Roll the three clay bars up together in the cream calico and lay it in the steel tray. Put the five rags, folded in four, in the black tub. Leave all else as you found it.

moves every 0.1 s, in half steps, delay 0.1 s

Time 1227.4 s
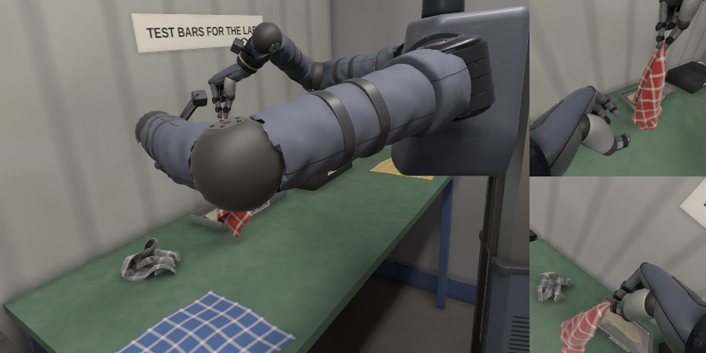C518 R470533499480598498413483546000t511538625i519547624m506545563r490543556l478542551e538520554 L460558454541578547562514423019t515477625i515429625m507457574r490460566l479461560e494524343

hold
hold
hold
hold
hold
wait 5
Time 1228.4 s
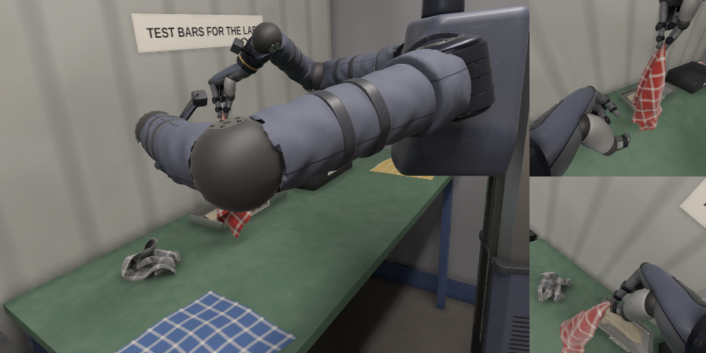C518 R470533499480598498413483546000t511538625i519547624m506545563r490543556l478542551e538520554 L460558454541578547562514423019t515477625i515429625m507457574r490460566l479461560e494524343

hold
hold
hold
hold
hold
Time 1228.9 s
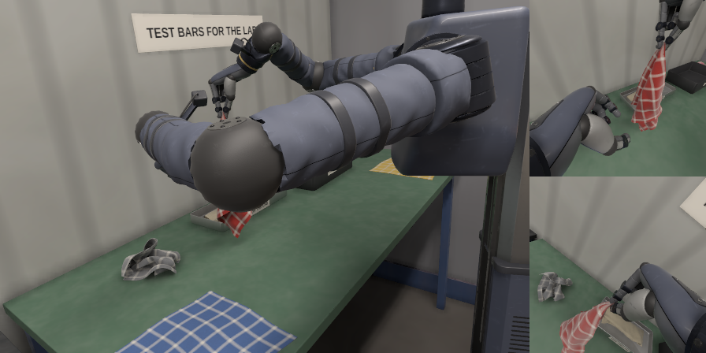C518 R470533499480598498413483546000t511538625i519547624m506545563r490543556l478542551e538520554 L460558454541578547562514423019t515477625i515429625m507457574r490460566l479461560e494524343

hold
hold
hold
hold
hold
